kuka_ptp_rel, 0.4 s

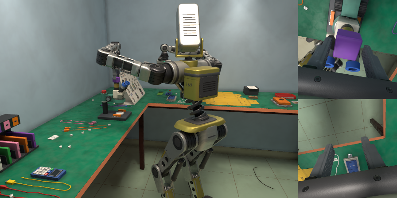R joints 103 33 -85 92 101 -101 104, 461 -133 272, 0 0 -100, 69 73 0, 48. L joints 114 46 -100 86 105 -98 -94, 488 256 293, 3 1 -100, 71 -70 1, 54. Torso joints 359. Base. Camera -917 867 540, 82 -51 -26, -53 -85 -1

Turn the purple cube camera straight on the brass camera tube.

R: PTP_REL {A1 0.06, A2 -0.06, A3 0.02, A4 -0.09, A5 0.04, A6 -0.07, A7 -0.01}
L: PTP_REL {A1 5.52, A2 -6.16, A3 0.50, A4 -17.58, A5 1.51, A6 -8.37, A7 -10.51}
